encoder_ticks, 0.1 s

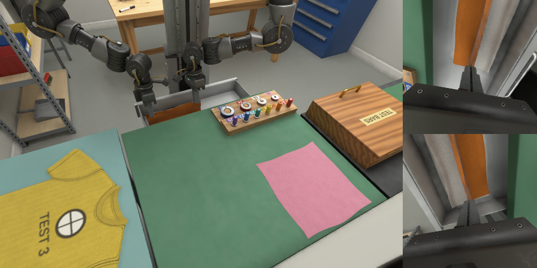R joints -9 37 -67 109 3 -66 -34, 168 -197 779, 14 4 -99, 96 24 14, 2. L joints 12 9 -106 93 6 -87 23, 118 3 779, 18 5 -98, -95 -24 -19, 2. Torso joints 945. Base. Camera 834 -127 1406, -63 14 -76, 19 98 2
1948,2474,1291,3286,2077,1296,1656,2,2185,2149,846,3107,2120,1062,2309,2,945,0,0,2048

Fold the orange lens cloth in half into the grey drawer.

1950,2476,1261,3264,2122,1321,1639,3,2180,2138,830,3076,2125,1081,2320,3,945,0,0,2048
